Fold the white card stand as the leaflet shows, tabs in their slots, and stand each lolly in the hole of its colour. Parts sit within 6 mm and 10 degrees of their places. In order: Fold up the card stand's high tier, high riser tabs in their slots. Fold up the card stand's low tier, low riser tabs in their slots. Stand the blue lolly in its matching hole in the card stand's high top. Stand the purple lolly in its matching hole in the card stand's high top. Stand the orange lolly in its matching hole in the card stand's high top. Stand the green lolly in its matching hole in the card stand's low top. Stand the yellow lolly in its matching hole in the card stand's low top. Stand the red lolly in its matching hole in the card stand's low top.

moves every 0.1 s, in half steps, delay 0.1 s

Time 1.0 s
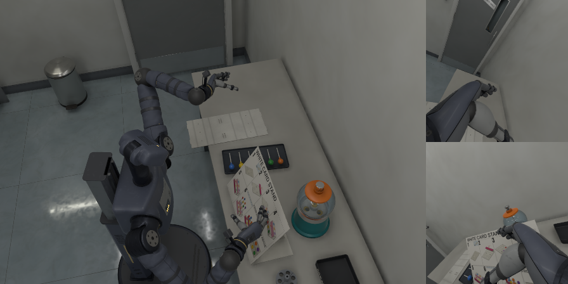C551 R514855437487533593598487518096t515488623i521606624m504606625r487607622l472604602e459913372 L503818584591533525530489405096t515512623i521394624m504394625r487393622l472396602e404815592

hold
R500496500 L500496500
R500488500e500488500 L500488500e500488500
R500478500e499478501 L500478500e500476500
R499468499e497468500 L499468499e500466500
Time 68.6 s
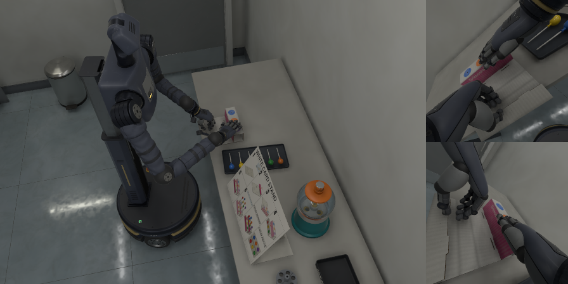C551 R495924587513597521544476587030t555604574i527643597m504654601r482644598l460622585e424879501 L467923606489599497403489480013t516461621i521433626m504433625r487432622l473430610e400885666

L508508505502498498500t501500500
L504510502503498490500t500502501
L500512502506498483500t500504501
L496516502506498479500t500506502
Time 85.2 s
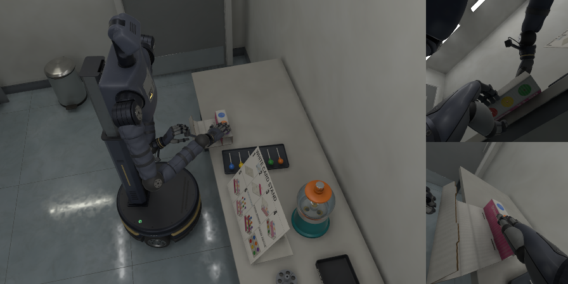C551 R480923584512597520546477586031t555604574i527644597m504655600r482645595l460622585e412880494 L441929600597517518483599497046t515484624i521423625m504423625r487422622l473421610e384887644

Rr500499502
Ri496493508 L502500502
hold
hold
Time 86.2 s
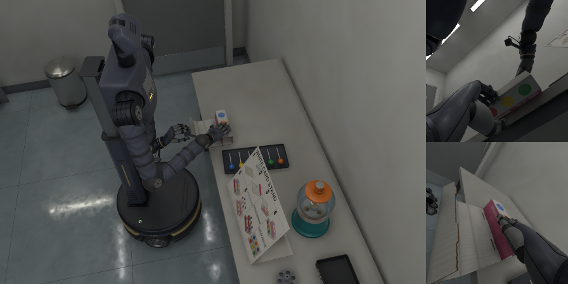C551 R480923584512597520546477586030t555604574i527643598m504654601r482645597l460622585e412880494 L442929601597516518484599497039t515480624i521426625m504426625r487426622l473424610e385887645

Ri497494505r500499500 L549490511t500497500i500504500r500504500l500504500
Ri497494505 L549492511500498500500t499499501i500503501m500503501l500504500
Ri497495504r500499501 L549492511t500501500i500501500
Ri497496503r500498502 L547492511499500506500t501489498i500504500m500501500
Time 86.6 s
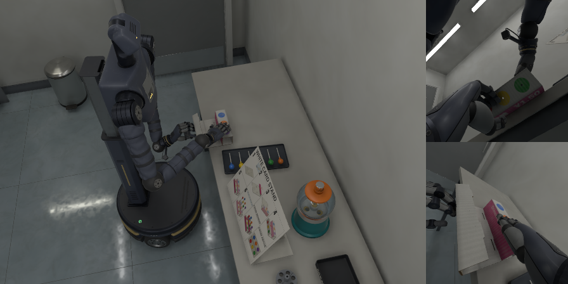C551 R480923584512597520546477586030t555604574i527643598m504654601r482645597l460622585e412880494 L452927603597514519486599497029t515475624i521432625m504431625r487431622l473429610e390888647

Ri497497502r500499502 L547490511497500514500t502479494i500509498m500505499
Ri497498501 L539482510495500524500t502474491i500511497m500506498
Ri498499500 L529478507495500532500t499507502i500494502m500501501
Ri498500499r500498502 L525478507494498534500t499512503i500494502
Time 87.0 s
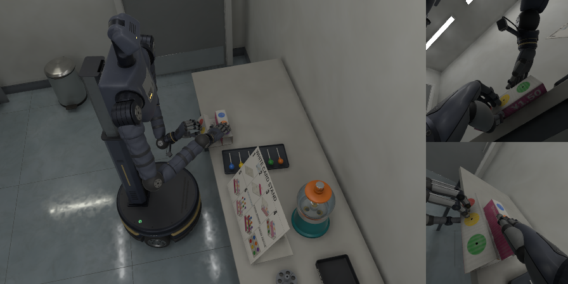C551 R480923584512597520546477586030t555604574i527643597m504654601r482645597l460622585e412880494 L458924604596523518478597496013t516464622i521438624m504435624r487432622l473430610e390887654

Ri498500498 L525480507494498536500t499515504i501494502m500497502
Ri498500498 L527482509492500535500t499510502m500497502
Ri498501497 L527484507492500535500i500500499m500496502
Ri498502495 L525488507494500534500t500501500i500501499m500495502
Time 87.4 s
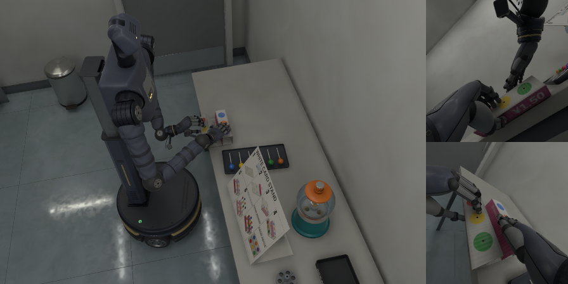C551 R480923583512597519546477586031t555604574i527644596m504655600r482645597l460622585e412880494 L461920604588544518456590492028t515477625i521432626m504436624r487432622l473430610e386884663

Ri498502496 L523492506495500528500t500496499m500495502
Ri499503494r500497503 L519496506496500522500t501493499i500499500r500501500
Ri499503494r500497504 L514498505497500514500t501486498i500502500m500500501r500505500l500505500
Ri500503494 Lt502478496i499506499m500504499
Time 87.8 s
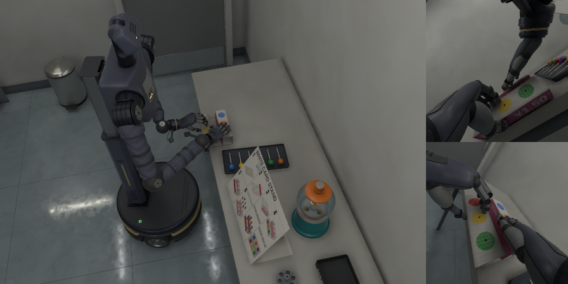C551 R480924583512597519546478586032t555604574i526645595m505656599r483646596l460622585e412880494 L464918605576564515438577488037t514484625i521432625m504433625r487432622l473430610e384883667

Ri500503494m509468525r499496505 L510502505498500502500t503469492i499511497m500507498
Ri502501499 Lt503468491i499510497m500508497
Ri502499501 L508500503500500500500t502476493i500506498r500502500
Lt501489497i500501500m500502500l499502500
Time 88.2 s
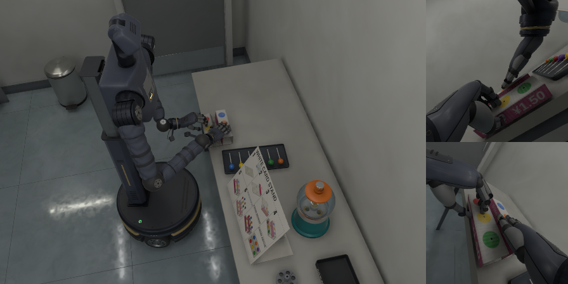C551 R480924583512597519546478586033t555604574i525647592m505656598r483646596l460622585e412880494 L465918605573567514434574487017t515470623i520439623m504436624r487437622l473435610e384882668

Ri501498502m508468525 Lt500502501i501497501m500498501
Ri500498503 Lt500503501i500496501
Ri500497504r499495505 Lt500500501i500498501m500499501r500502500l500502500
Lt500500501i500499501
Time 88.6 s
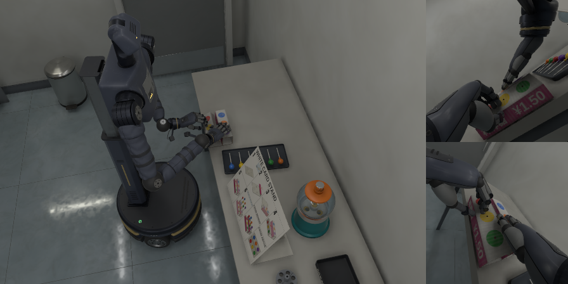C551 R480924583512597519546478586032t555604574i527646594m505656599r483646596l460622585e412880494 L465918605573567514434574487013t516466623i521438624m504438624r487438622l472437610e384882668

Ri500498502r499494506 Lt500501501
Ri500498502 L508502503497500508500t500502501i500499501m500499501
Ri500497503 L510500503496500518500t500503500
Ri500496504r498494506 L510500503495500526500i500498500
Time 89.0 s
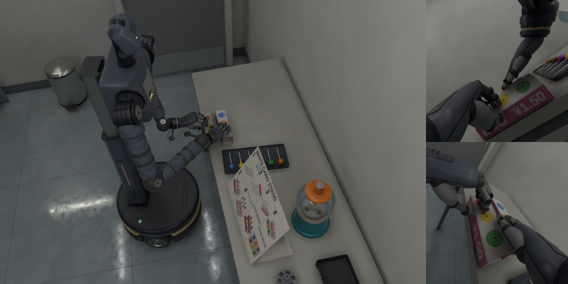C551 R480924583512597519546478586032t555604574i527645595m505655599r483646596l460622585e412880494 L465917605572568514433573487014t515467624i521437625m504438624r487440622l472438610e383882668

Ri500496505r498494507 L510500505494500534500t500501500i500499500m500500501r500502500l500502500
Rm507469524 L510498505494500536500t500504501i500496501m500495501r500492500l500492500
Ri500496505 L510500503495500532500
Rm507469524 L510502503495500524500i500498501m500496501r500494500l500494499
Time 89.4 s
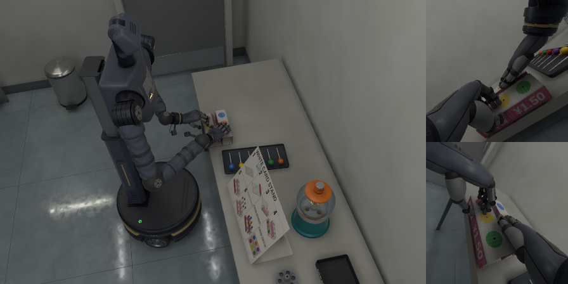C551 R480924583512597519546477586031t555604574i527645595m505655600r482645597l460622585e412880494 L465917605555583511418556484017t515469624i521436625m504438624r487440622l472438610e382882669

L510502503496500518500t500503500i501496500m500497500r500497500l500497499
Ri500495505 L510504503499500512500t500502500l500499500
Rr499494506 Li501495501m500499500
Rm507470524 Li500495501m500499501
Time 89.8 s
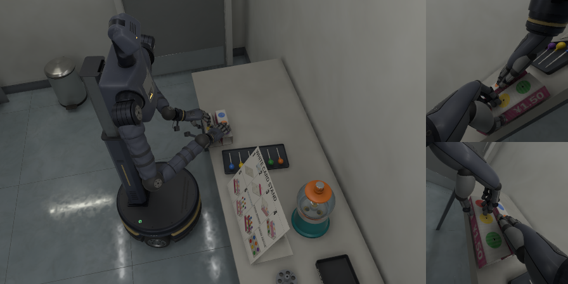C551 R480923584512597519546477586031t555604574i527644596m505655600r482645597l460622585e412880494 L466917605543590509412544483024t515473624i521435624m504433625r487432622l472431609e383882668

Ri500495505 Li500495501
Li500495501
Ri500495506 L506506503498498504500
Ri500494506 L510506503497498510500
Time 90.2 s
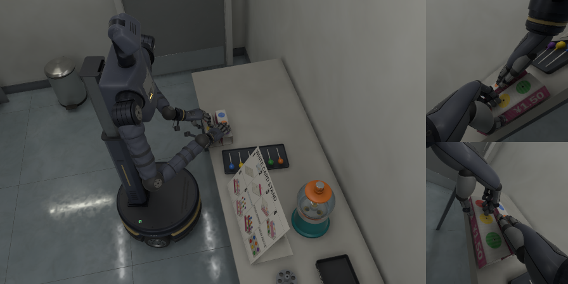C551 R480923584512597519546477586031t555604574i527644596m505655600r482645597l460622585e412880494 L466917606542590509411543483026t515474624i521433625m504433625r487432622l472430609e383882668

Ri500494507 L510504503496500516500i500501500
L510502503496500518500i500502500m499498501
L510504503498500516500i500503500
Rr499494506 L508504503499500514500m499497501
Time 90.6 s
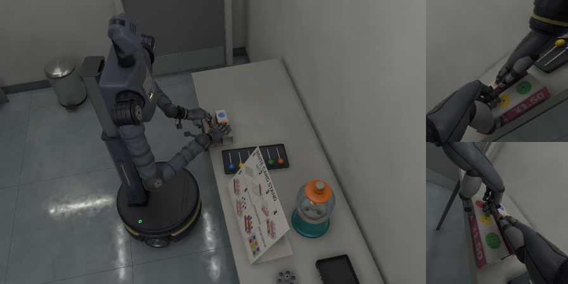C551 R480923584512597519546477586031t555604574i527644596m505655600r482645597l460622585e412880494 L467917606535593507408536482027t515474624i521430626m504434625r487432622l472430609e384883667

L506504503i500503499
L504504502500500504500m500498501
hold
hold
